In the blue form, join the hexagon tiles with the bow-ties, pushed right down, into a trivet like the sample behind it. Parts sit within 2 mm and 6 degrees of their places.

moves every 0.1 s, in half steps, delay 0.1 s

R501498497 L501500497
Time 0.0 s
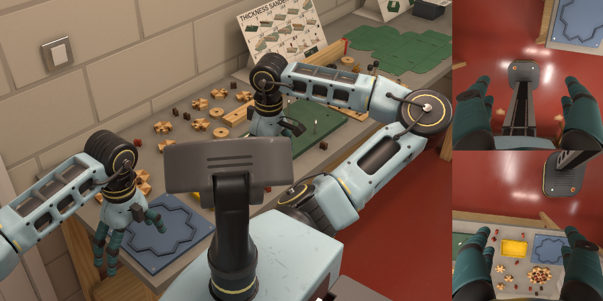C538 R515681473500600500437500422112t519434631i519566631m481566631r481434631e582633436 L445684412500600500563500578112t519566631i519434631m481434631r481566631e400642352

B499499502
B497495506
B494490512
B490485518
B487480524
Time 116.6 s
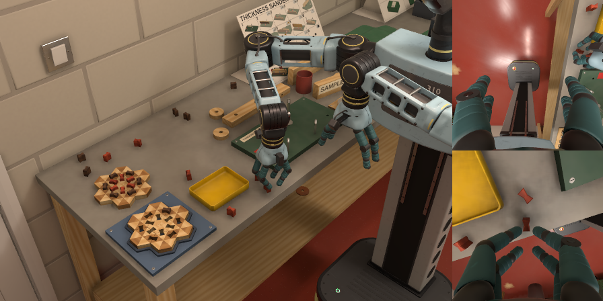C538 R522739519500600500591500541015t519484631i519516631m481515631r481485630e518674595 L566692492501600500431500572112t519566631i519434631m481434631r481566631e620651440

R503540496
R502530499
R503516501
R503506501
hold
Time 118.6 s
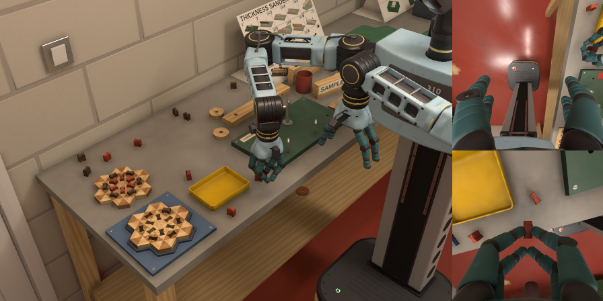C538 R517732519500600499587501549005t519490631i519512631m481507630r481492630e518673596 L566692492501600500431500572112t519566631i519434631m481434631r481566631e620651440

R414478495501454502500
R412486496500454500500
R413490498499454503500
R413492498499454503500
R413494498499454503500e491492471
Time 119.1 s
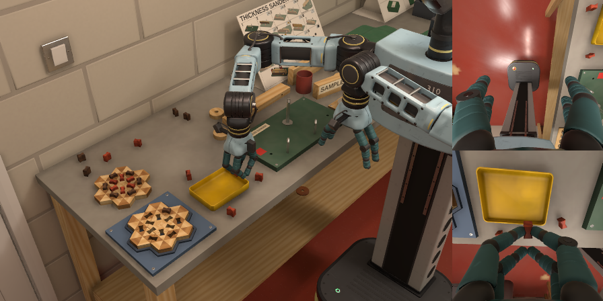C538 R498728518501600500566500576005t519490631i519512631m481507630r481492630e517672593 L566692492501600500431500572112t519566631i519434631m481434631r481566631e620651440

R413498498501454502500
R417502496501456502500
R426506496499460503500
R438508498499468503500
R453508500499476503500
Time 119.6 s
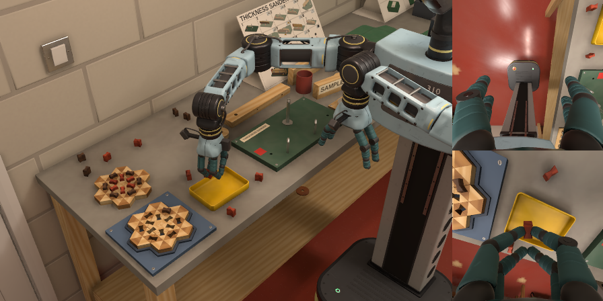C538 R480729517501600500538500593005t519490631i519512631m481507630r481492630e516671586 L566692492501600500431500572112t519566631i519434631m481434631r481566631e620650440

R468506499500482504500
R482504500
R493502499499494503500
R500500500
hold
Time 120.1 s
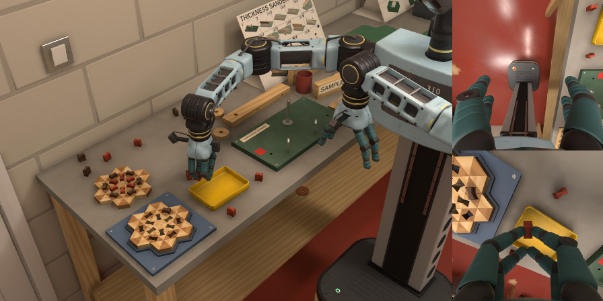C538 R473730517500600500528500596005t519490631i519512631m481507630r481492630e515672582 L566692492501600500431500572112t519566631i519434631m481434631r481566631e620650440

hold
B503500500
B510500500
B521500500
B532501500
B541501501
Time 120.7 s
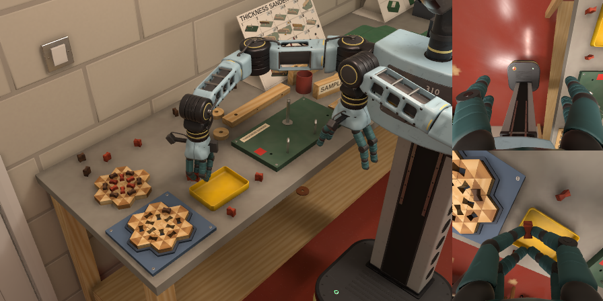C538 R471729515500600499528501596005t519490631i519512631m481507630r481492630e512672579 L564691490500600500431500572112t519566631i519434631m481434631r481566631e617651437

B547501501
B550500501
B551501500
B549501500
B544501501
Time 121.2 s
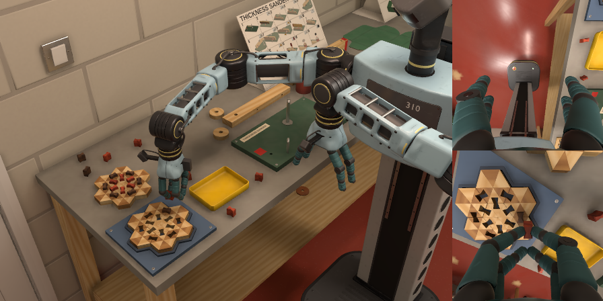C538 R454730497500600500527500596005t519490631i519512631m481507630r481492630e495672562 L546692472501600500430500572112t519566631i519434631m481434631r481566631e601651420

B537500501
B527500500
B516500500
hold
hold
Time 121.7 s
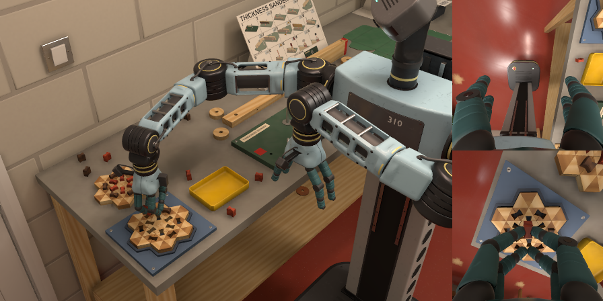C538 R441730484500600500527500596005t519490631i519512631m481507630r481492630e483672550 L534692460501600500430500572112t519566631i519434631m481434631r481566631e589650408

hold
hold
hold
hold
hold
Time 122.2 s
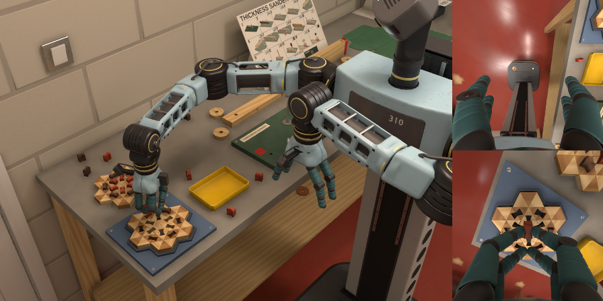C538 R442730485500600499527500596005t519490631i519512631m481507630r481492630e483672549 L535692460501600500430500572112t519566631i519434631m481434631r481566631e589650408

hold
R508512503
R511526503
R509532504
R505524502 L502500499
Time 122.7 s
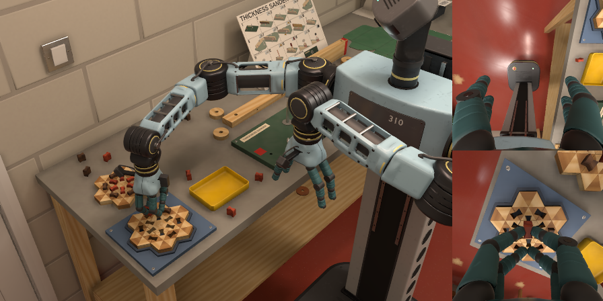C538 R442732485500600500527500596005t519490631i519512631m481507630r481492630e483673550 L535692460500600500430500572112t519566631i519434631m481434631r481566631e589650408

R505514502
hold
hold
R502498499
hold
hold
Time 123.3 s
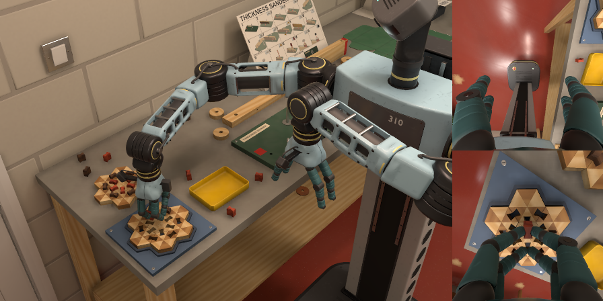C538 R443736485500600500527500596005t519490631i519512631m481507630r481492630e483674550 L534692460501600500430500572112t519566631i519434631m481434631r481566631e589651408

hold
R500500500504500500500
R497502499508498498500
R499506498
R500508500
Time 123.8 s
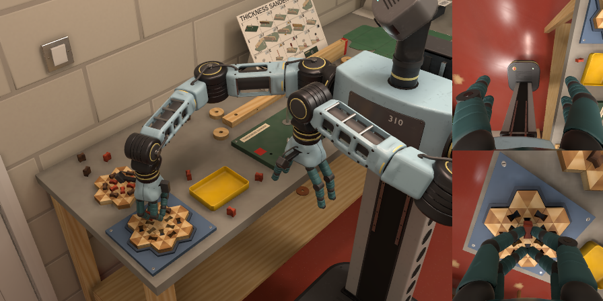C538 R442736485501600502527498596005t519490631i519512631m481507630r481492630e483674549 L534692460501600500430500572112t519566631i519434631m481434631r481566631e589651408

R503512501
R503512501
R503510501
R503508501
R503508501
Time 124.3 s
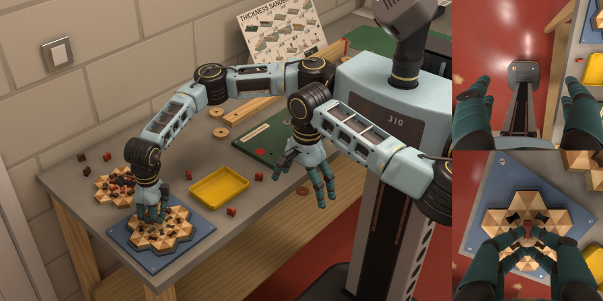C538 R442739485501600503526497596005t519490631i519512631m481507630r481492630e483675547 L534692460501600500430500572112t519566631i519434631m481434631r481566631e589650408

R503508501
R503508501
R504508498
R504508498
R503506501
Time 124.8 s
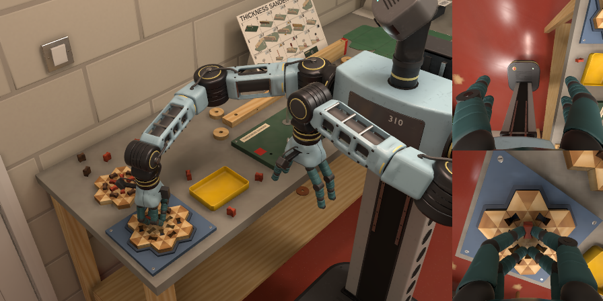C538 R442741485501600503526497596005t519490631i519512631m481507630r481492630e483676547 L534692460501600500430500572112t519566631i519434631m481434631r481566631e589650408

R503504501
hold
hold
hold
Rt500502499i500496499
Rt500501500i500499500
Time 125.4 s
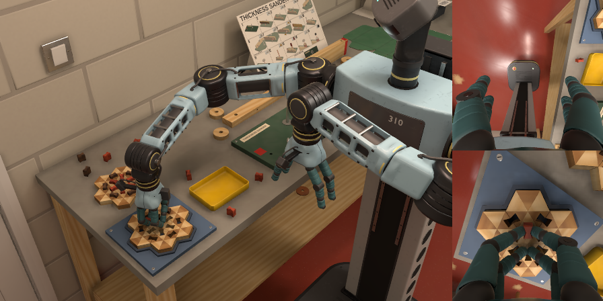C538 R442742485501600503526497596005t519490631i519512631m481507630r481492630e483676547 L534692460501600500430500572112t519566631i519434631m481434631r481566631e589650408

Rt500499500i500501500m500501500r500499500
Rt500497500i500503500m500504500r500496500
Rt500495500i500505500m500505500r500496500
hold
Rt500497500i500501500m500504501r500498501
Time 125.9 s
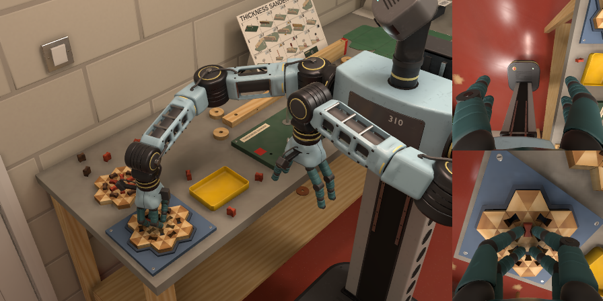C538 R442742485501600503526497596015t519485631i519516631m481511630r481488630e483676547 L534692460501600500430500572112t519566631i519434631m481434631r481566631e589651408

Rt500497500
Rt500498500m500502500r500499500
Rt500499500
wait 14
R505480502
R509464504499502498500
R530452518498502492500m500501501r500499501
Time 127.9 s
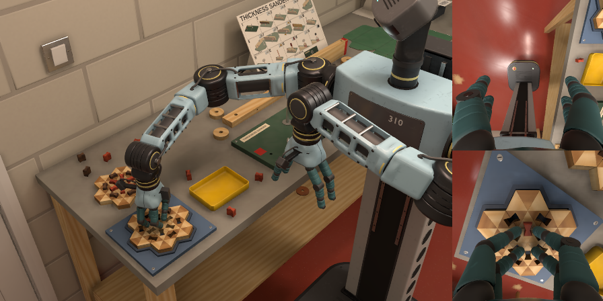C538 R442741485501600503526497596016t519484631i519516631m481513630r481487630e483676547 L534692460501600500430500572112t519566631i519434631m481434631r481566631e589651408

R552454534495502487500m500502501r500498501
R579464551493502479500r500498501
R595474566492504475500r500498501
R607484571491504471500
R610490573491506469500
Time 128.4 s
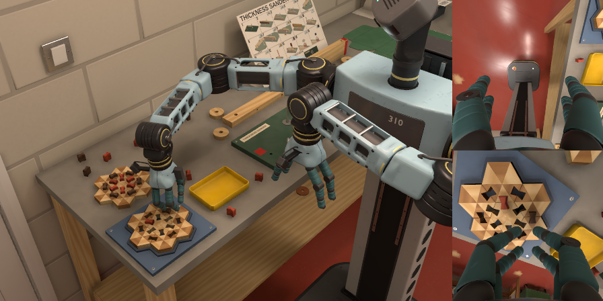C538 R458733496514599497529498596016t519484631i519516631m481515631r481485631e487673564 L534692460501600500430500572112t519566631i519434631m481434631r481566631e589651408

R610492573491506466500m500501500r500499500
R611494575491504466500i500501500
R611496575490504467500
R613496574490504467500
R612496572491504469500
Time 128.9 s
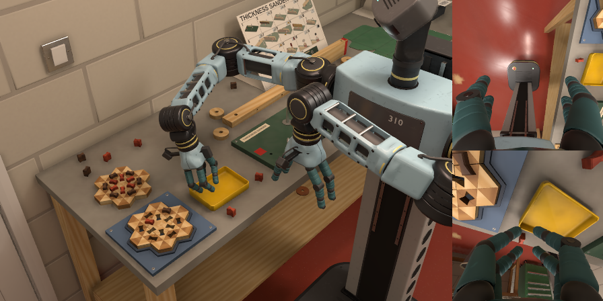C538 R482731511535593489532499595016t519484631i519516631m481516631r481484631e498671585 L534692460501600500430500572112t519566631i519434631m481434631r481566631e589651408

R612496572491504469500
R610498573491504469500e578482572
R610498573488504468500e583486565
R606504569489504470500
R598510562490504472500
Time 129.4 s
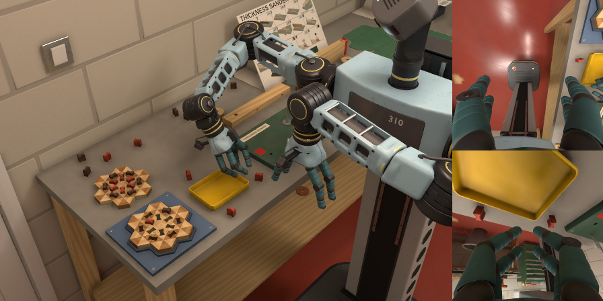C538 R503731525552583481534500594017t519484631i519516631m481516631r481484631e511667597 L534692460501600500430500572112t519566631i519434631m481434631r481566631e589651408

R578520550492504477500
R558526538493502483500
R534528523
R517524511
R506516503
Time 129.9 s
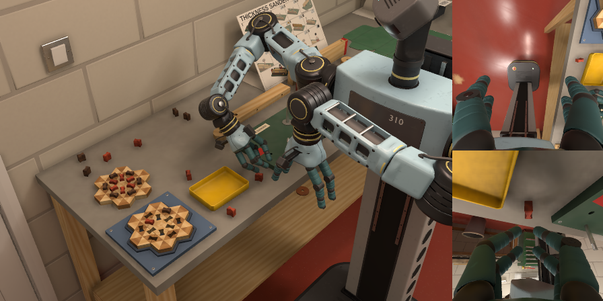C538 R516736534562575476536500593017t519484631i519516631m481516631r481484631e523664604 L534692460501600500430500572112t519566631i519434631m481434631r481566631e589651408

hold
hold
hold
R503514501500502500500
R503530501
R503536501
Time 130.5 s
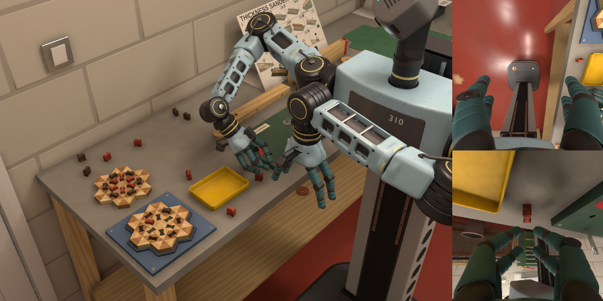C538 R517738534562575476536500593017t519484631i519516631m481516631r481484631e523664604 L534692460501600500430500572112t519566631i519434631m481434631r481566631e589651408

R503530501
hold
R503506501
hold
hold
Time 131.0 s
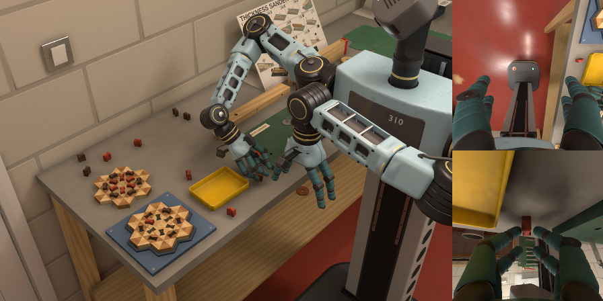C538 R517743534562574475537500593017t519484631i519516631m481516631r481484631e520664603 L534692460501600500430500572112t519566631i519434631m481434631r481566631e589651408

hold
Rt500505500i500495500m500496500r500505500
hold
Rt500505500i500495500m500496500r500505500
Rt500501500i500498500m500499500r500502500
Rt500504499i500495498m500495499r500505498
Ri500495498r500505498
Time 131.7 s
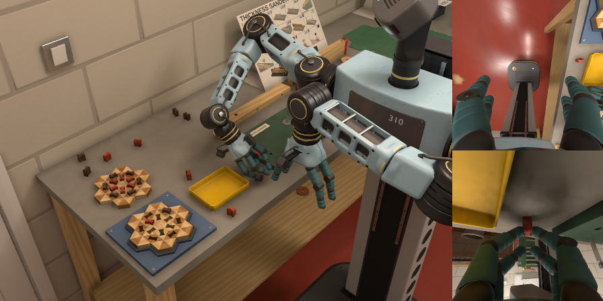C538 R517743534562575475537500593007t519488631i519512631m481512631r481489631e520664603 L534692460501600500430500572112t519566631i519434631m481434631r481566631e589651408

R502490499i500495498
R503474501i500495498r500503499
R499452498500502500500e521500509
R494430492500504500500e523500510
R476426476500510500500e505504502
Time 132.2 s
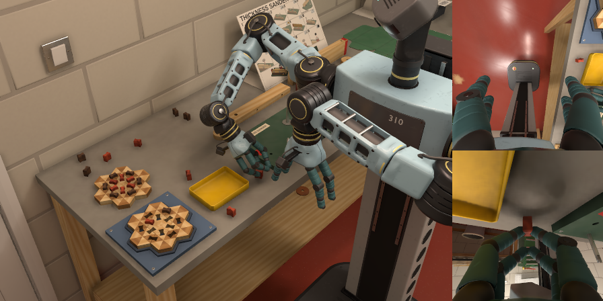C538 R516740534562575475537500593005t519489631i519511631m481508630r481493629e522664603 L534692460501600500430500572112t519566631i519434631m481434631r481566631e589651408

R449436454499520498500e480510492
R426456435499530498500e456516480
R413474424499536498500e441520470
R408488419500538500500
R407494417500538500500
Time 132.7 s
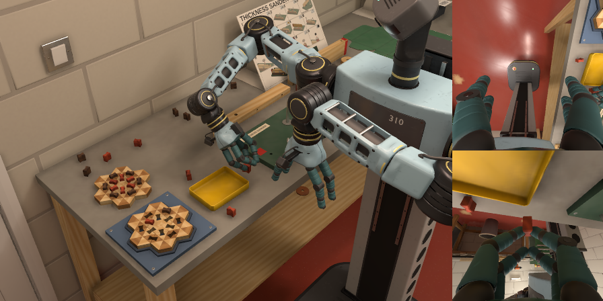C538 R505728524558575466551500586005t519489631i519511631m481508630r481494629e518666601 L534692460501600500430500572112t519566631i519434631m481434631r481566631e589651408

R407496417498540501500
R407498417498540501500
R407500417499540503500
R406500418499540503500
R406500418499540503500
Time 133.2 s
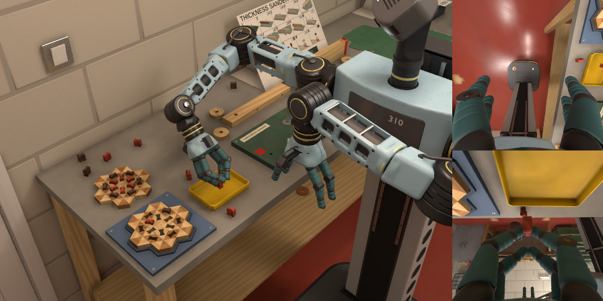C538 R484727507547574452573499569005t519489631i519511631m481508630r481494629e505669592 L534692460500600500430500572112t519566631i519434631m481434631r481566631e589651408

R407498417499540503500
R407500417499540503500
R406500416499540503500
R410506418499540503500e456508433
R416512424501538502500
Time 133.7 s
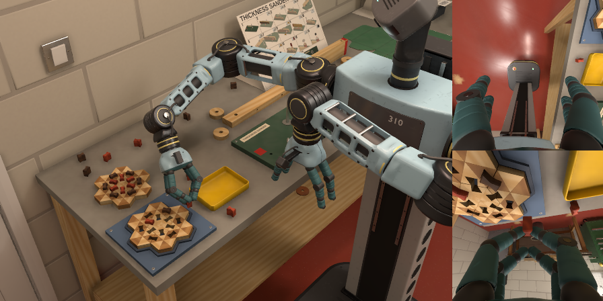C538 R463727489531575441589499546005t519489631i519511631m481508630r481494629e494673579 L534692460500600500430500572112t519566631i519434631m481434631r481566631e589651408

R429518438499532503500
R446528453499524503500
R465530468499516503500
R485528483
R495520494501506502500
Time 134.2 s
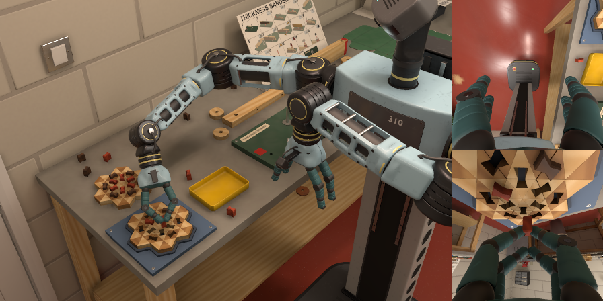C538 R448732476518574436596499527005t519489631i519511631m481508630r481494629e488675568 L534692460501600500430500572112t519566631i519434631m481434631r481566631e589651408

R502510499
hold
hold
hold
R504502498
R504506498500502500500
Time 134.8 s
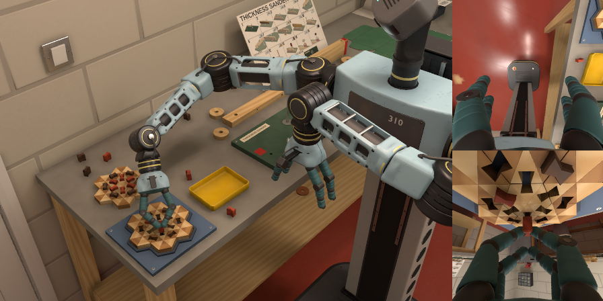C538 R447735475516575436597500524005t519489631i519511631m481508630r481494629e488675567 L534692460501600500430500572112t519566631i519434631m481434631r481566631e589651408

R504510498
R504510500
R503508501
R503508501
R503508501
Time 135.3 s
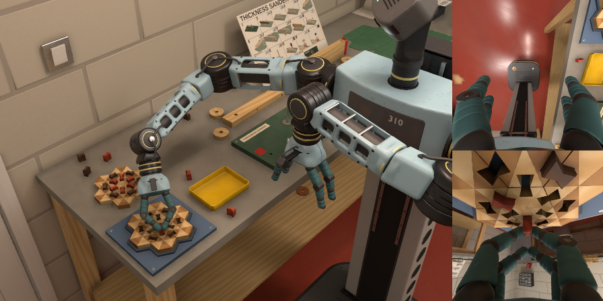C538 R447737475516575436597499523005t519489631i519511631m481508630r481494629e488676566 L534692460501600500430500572112t519566631i519434631m481434631r481566631e589651408

R504508500
R504508500
R502506499
R502504499
hold
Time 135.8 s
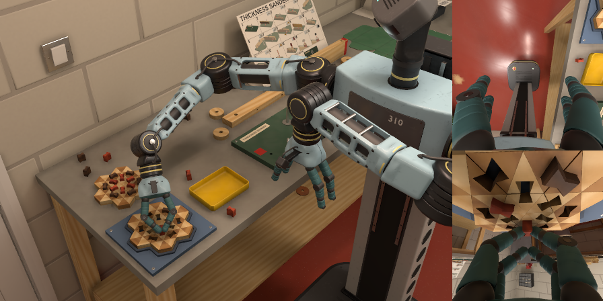C538 R447739475516575435597499523005t519489631i519511631m481508630r481494629e487677566 L534692460501600500430500572112t519566631i519434631m481434631r481566631e589651408

hold
hold
Rt500502499i500498500
Rt500501500i500499500r500501500
Rt500498500i500502500m500502500r500498500
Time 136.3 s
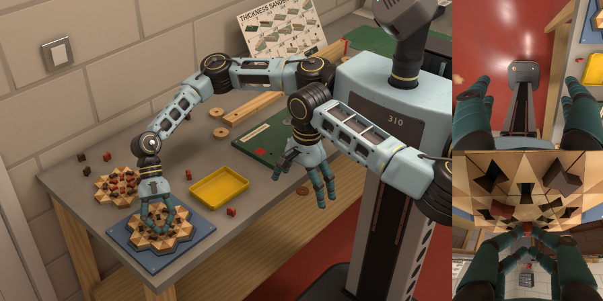C538 R447739475516575436597499523006t519490631i519511631m481508630r481494629e487677566 L534692460501600500430500572112t519566631i519434631m481434631r481566631e589651408

Rt500495500i500504499m500504500r500496500
Rm500505500r500495500
Ri500502500r500495500
Rm500504501r500495501
Rt500499500i500501501r500496501
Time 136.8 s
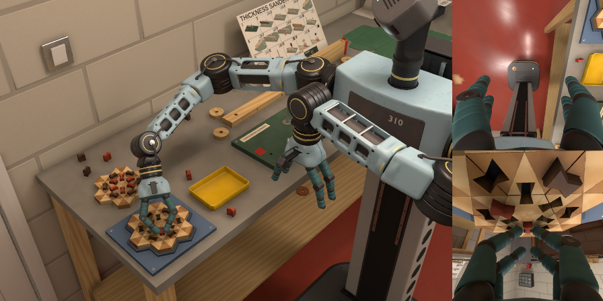C538 R447739475516575436597499523014t519485631i519515630m481513630r481488630e487677566 L534692460501600500430500572112t519566631i519434631m481434631r481566631e589651408

Rr500497501
Rr500498501
Rm500501500r500498501
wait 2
R504480503
R500462509501504502500
R494454532504512503500
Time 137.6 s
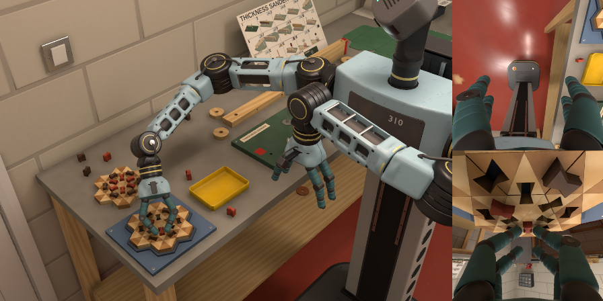C538 R447739475516575436597499523016t519484631i519516631m481516631r481484631e487677566 L534692460501600500430500572112t519566631i519434631m481434631r481566631e589651408

R487460561508522503500
R480470592513532502500
R476480610515540503500
R477488620517542502500
R480494626516544501500
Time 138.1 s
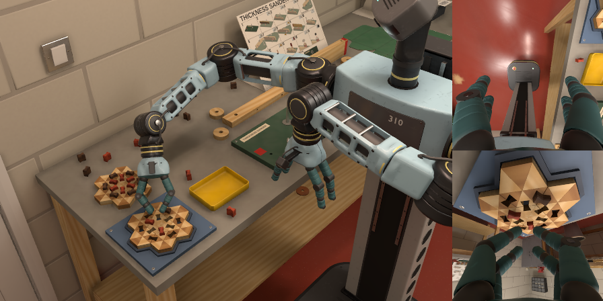C538 R443731489503579439600501506016t519484631i519516631m481516631r481484631e493672578 L534692460501600500430500572112t519566631i519434631m481434631r481566631e589651408

R483498628516544501500
R487500631518544500500
R491500633517542498500
R495498633519542497500
R500500635518544495500e556494547
